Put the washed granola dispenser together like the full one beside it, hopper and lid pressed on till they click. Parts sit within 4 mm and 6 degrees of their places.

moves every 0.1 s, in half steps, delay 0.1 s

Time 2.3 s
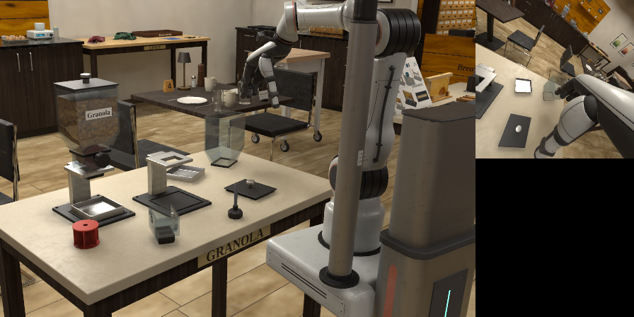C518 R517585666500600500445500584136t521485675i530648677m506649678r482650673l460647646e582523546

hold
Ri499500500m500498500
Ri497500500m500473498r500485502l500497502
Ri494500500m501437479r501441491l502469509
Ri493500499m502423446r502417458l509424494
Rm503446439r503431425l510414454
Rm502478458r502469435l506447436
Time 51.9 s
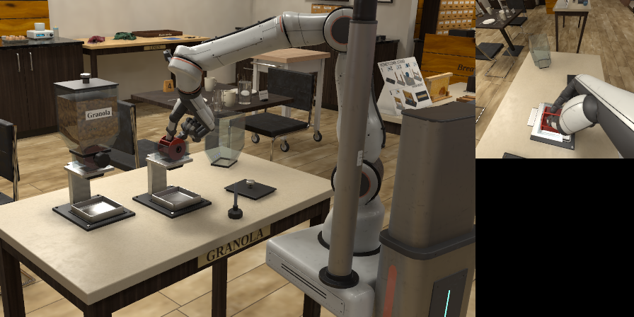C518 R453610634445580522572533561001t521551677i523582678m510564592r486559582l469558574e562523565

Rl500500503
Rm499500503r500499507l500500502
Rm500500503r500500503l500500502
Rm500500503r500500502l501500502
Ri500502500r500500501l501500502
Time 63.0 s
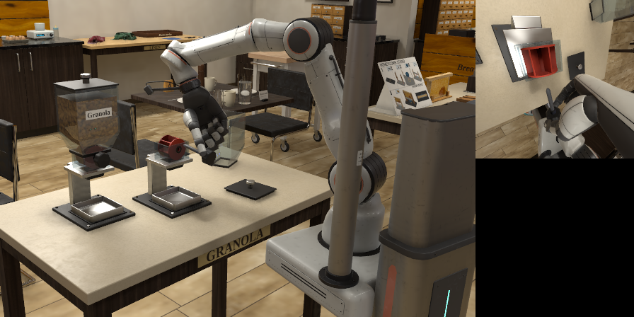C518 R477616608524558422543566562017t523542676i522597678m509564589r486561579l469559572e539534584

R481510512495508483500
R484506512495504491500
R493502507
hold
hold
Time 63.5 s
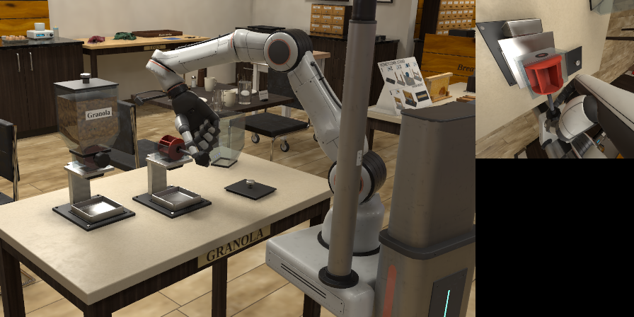C518 R474617610526554420551563558017t523542676i522597678m509564589r486561579l469559572e531539588

hold
R503498503503500503500
R500496506505500506500
R497494508
R493496510
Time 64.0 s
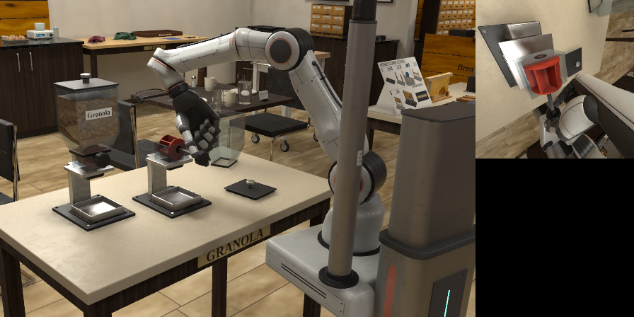C518 R473617612524556421549563560017t523542676i522597678m509564589r486561579l469559572e532539588

R491498511
R490498512
R488498514
R488498514
R485498516
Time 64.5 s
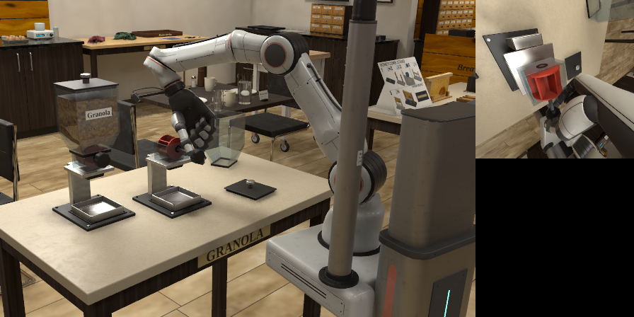C518 R470617615524556421549563560017t523542676i522597678m509564589r486561579l469559572e529541590

R485498516
R493498510
hold
R503498500501500501500
R503498500
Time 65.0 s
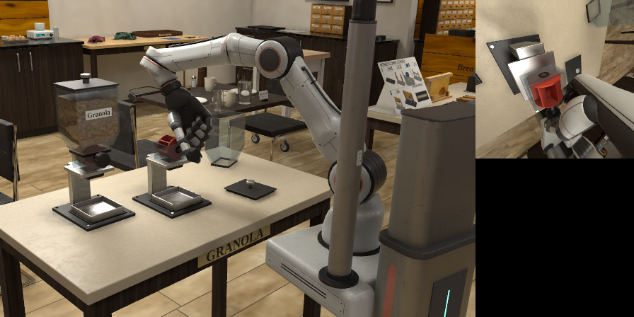C518 R467617617524556421549563560017t523542676i522597678m509564589r486561579l469559572e526545592

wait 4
R503496500
hold
hold
hold
Rt501523493i503476493
Rt501516496i502482496
R501496501504504504500t500512497i501486497
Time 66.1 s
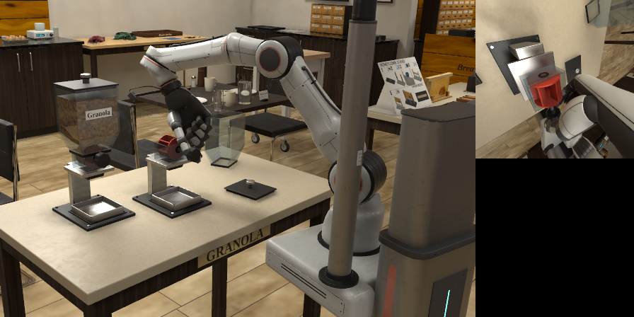C518 R467617618524556421549563560017t523542676i522597678m509564589r486561579l469559572e526544592

R503496503508508509500t500509498i501488498
R503494506511514515500t499508498i501490498
R501494507515520519500t500506499i502492498
R500492508519522521500t499506499i501493498
R500492506520524522500t499505499m500500502r500500501l501500501
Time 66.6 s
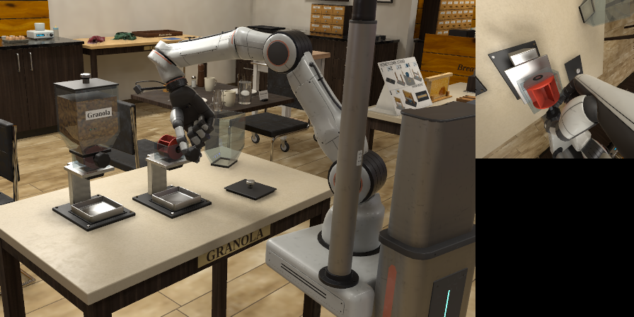C518 R466617619508565424549563560019t523540677i521597678m509564589r486561579l469559572e535537588

R500494506519524523500i501495499m500499503r500500502l501500502
R501494507518522522500t500505499m500499503r500499503l501499503
R500494506518520519500m500499503
R500496506515518516500t500504499m500499503r500499502l501499502
R498496507510512510500i500495499r500499502
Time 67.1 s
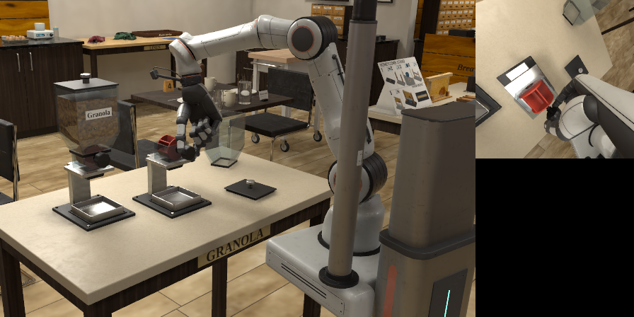C518 R463617622481575437549563560019t523540677i522598678m509563593r486560583l469558575e548529580

R495496510505506506500m500500502l501499502
R491498511i500496499
R493500510m500500502r500500501
R495498507l500500501
Ri501496500
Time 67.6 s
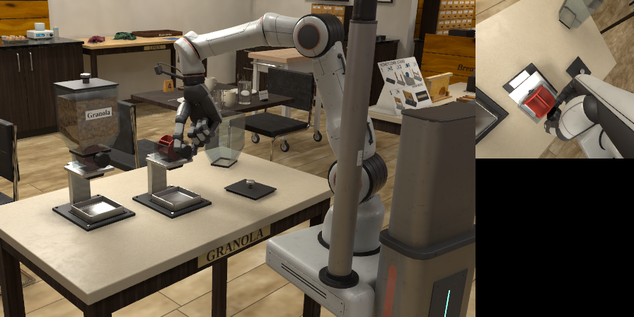C518 R461617624475576440549563560019t522540677i521598678m509562595r486559585l470557577e548529580

hold
hold
Rt500502500i500498500
Rt501500500i500500499
Rt500499500i500501500
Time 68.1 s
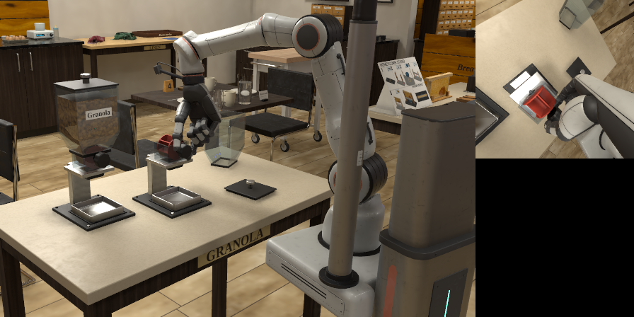C518 R460616624475576440549563560020t522539677i521598678m509562596r486559585l469557577e547529581

Rt500498500i500502500
Rt500498500i500502500
Rt500497500i500502500
Rt500490500i500506500m500500503r500500503l500500502
Ri500504500m500500506l501498504
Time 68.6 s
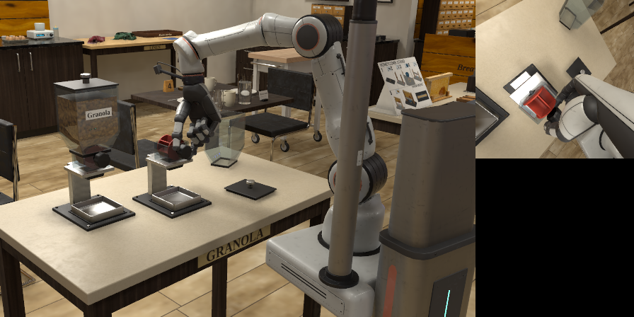C518 R460616625475576440549563560027t522534677i521603678m509562597r486559586l469557578e547529581

Ri500502500m500500507l501498504
Rm500500505r499500503l501499504
hold
Rm500500502r500500503l500500502
Rr500499502
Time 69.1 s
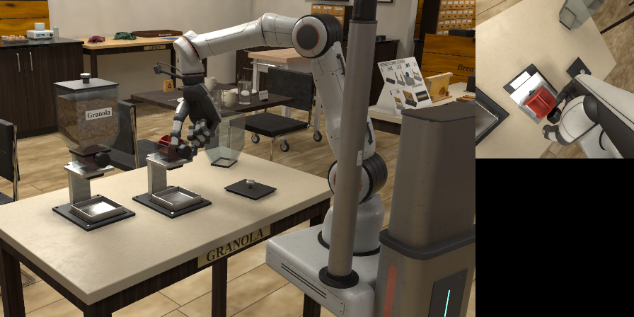C518 R460616625475576440549563560034t521528677i521605678m509562604r486559591l470555583e547529581

Rr500499502l500500501
hold
Rr500499502
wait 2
R509488495
R515478489
R518468484
R519466482
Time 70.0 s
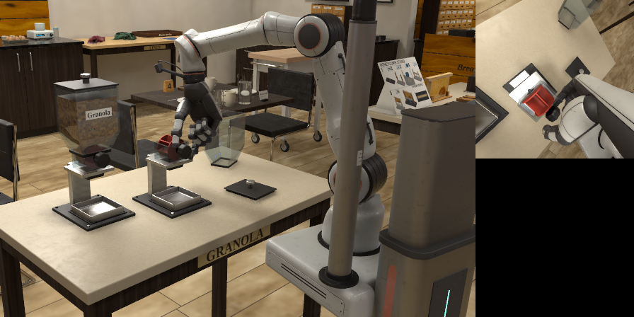C518 R462614623475576440549563560034t522528677i521605678m509562605r486557594l469555584e549528580

R518468484
R515476489
R507486493
hold
hold
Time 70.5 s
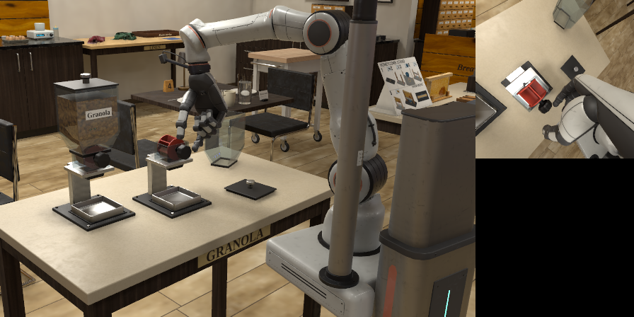C518 R465608620475576440549563560034t522528677i521605678m509562605r486557594l469555584e553526576

hold
hold
Rt500496501i501506502m499500506
Rt499483502i501521502m498507532
Rt500468501i506529501m497538561
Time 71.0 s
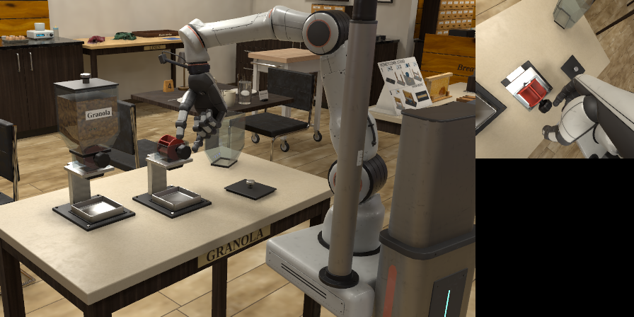C518 R465608620475576440549563560039t521525678i522610680m509561610r486557594l469555584e553527576

Rt500465498i508530498m499572562
Rt501474496i509519498m501571536
Ri507513497m503549509
Rm502522500
hold
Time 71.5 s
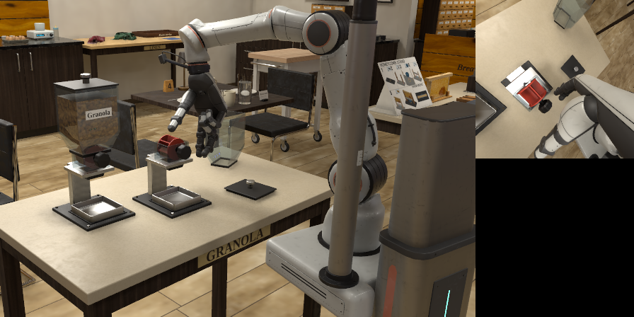C518 R465608620475576440549563560136t522485675i533647678m508644678r486557594l469555584e553527576

R504498502t500502501i500495501m500496500
R508494514501494501500t500508501i500491501m500496499
R513490532504486504500t500507502m500496500
R521484552505478509500t500506501m500496500
R527480570508468512500
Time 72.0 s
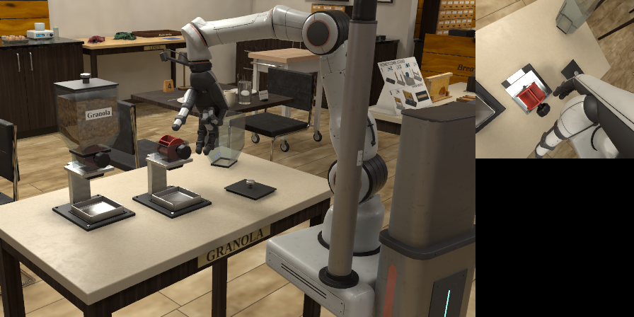C518 R466607625478577440543563564129t522491677i534639678m509644678r486557594l469555584e553527577

R533476589511458515500
R537474602513452518500
R540476608516450518500
R538478609518448519500
R537482610519448518500i500499500m500498500r500500499
